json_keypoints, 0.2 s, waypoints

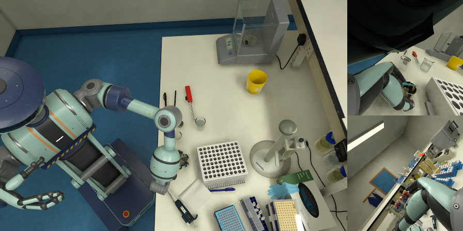R 365 -58 1456, 14 98 -13, 99 -14 -2, 96, tips 15 -12 123, 21 106 124, 4 106 125, -13 107 122. L 450 354 913, 27 75 -60, 94 -34 0, 34, tips 15 -13 124, 15 -80 125, 6 -44 74, -10 -40 66. Camera 759 98 2094, -39 29 -88, 70 71 -7
{"right": {"points": [348.6, -175.7, 1471.6, 307.8, -49.7, 1456.7, 422.6, -66.2, 1454.5], "thumb": [14.9, -12.0, 123.1], "index": [21.1, 105.6, 124.2], "middle": [3.9, 106.3, 125.3], "ring": [-12.5, 106.7, 121.6]}, "left": {"points": [417.6, 263.3, 984.8, 475.1, 344.6, 912.7, 424.5, 362.9, 913.0], "thumb": [15.4, -13.2, 124.4], "index": [14.8, -80.4, 125.1], "middle": [5.8, -43.5, 74.3], "ring": [-9.6, -40.2, 65.9]}}

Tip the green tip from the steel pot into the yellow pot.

{"right": {"points": [348.7, -175.6, 1471.5, 307.8, -49.6, 1456.7, 422.7, -66.0, 1454.5]}, "left": {"points": [418.2, 265.6, 987.4, 472.6, 347.5, 914.8, 429.6, 363.3, 914.9], "thumb": [15.3, -19.2, 124.4], "index": [14.8, -75.4, 125.1], "middle": [5.8, -43.0, 73.9]}}
